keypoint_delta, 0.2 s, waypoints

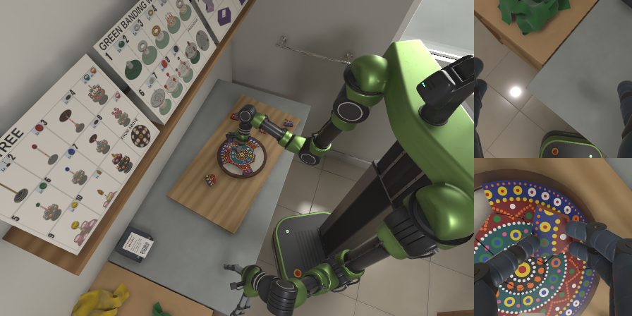R -18 1258 837, -39 90 17, -23 -28 93, 26, tips 0 -22 145, 12 20 146, -12 23 147. L -14 1042 114, -56 82 -13, -22 0 98, 126, tips 0 75 145, 12 -74 147, -12 -74 147. Base. Camera 1357, 0 86 51, 100 0 0

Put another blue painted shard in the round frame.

R464503459531506485564530460t500506498i500495499m500494499 L500500501500499500500500500 B500500500
